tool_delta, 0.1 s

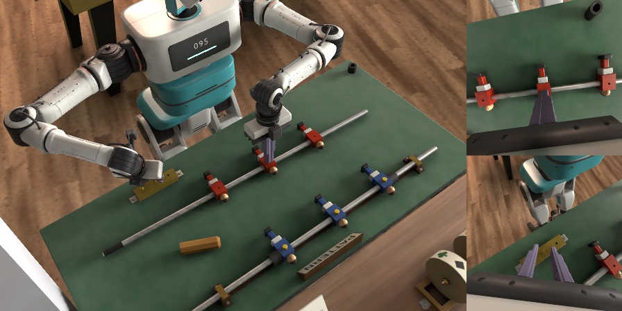R -311 1124 843, 6 89 46, 99 0 -12, 32. L 31 1121 899, 0 100 -1, 85 1 53, 0. Base. Camera 1172, -5 77 63, 100 7 0

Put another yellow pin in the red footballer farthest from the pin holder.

R499501500500500500468 L500501515499501500501 B500500500
